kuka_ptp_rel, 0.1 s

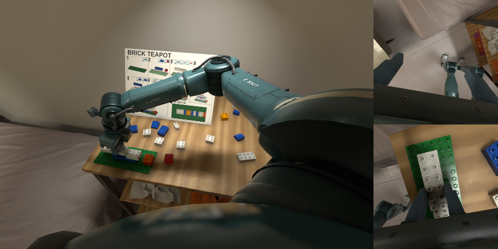R joints 78 28 -97 89 -106 64 26, 518 -73 63, 20 16 -97, 63 -77 0, 31. L joints 119 64 -107 96 103 -98 31, 452 363 297, 0 0 -100, 0 -100 0, 110. Torso joints 396. Base. Head -39 46. Camera 92 -50 544, 54 -44 -72, -63 -78 0

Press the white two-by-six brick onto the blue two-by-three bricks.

R: PTP_REL {A1 -0.30, A2 -0.01, A3 -0.14, A4 -0.11, A5 -0.26, A6 -0.29, A7 0.01}
R: GRIP(0.0)
